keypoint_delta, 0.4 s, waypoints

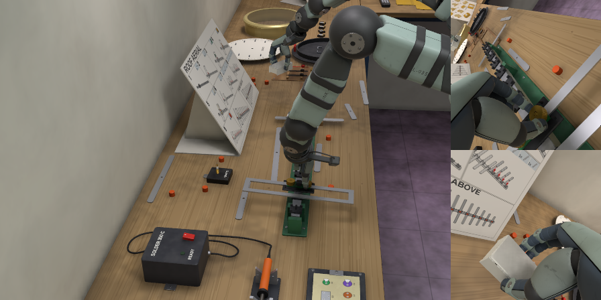R 146 714 1738, 0 100 0, -66 0 75, 32, tips 13 16 105, 20 61 105, 5 61 106, -9 36 47. L 157 768 1138, -1 100 0, -25 0 -97, 5, tips 15 -27 104, 13 -51 106, 5 -37 53, -9 -37 46. Base. Camera 1638, -2 51 86, 100 5 0

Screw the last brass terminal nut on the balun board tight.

R501500500490499511509499489t502526492i499486497m500488496r500500500 L501500500500499507505499494t501467483i508535479m500500500r500500500 B500500500
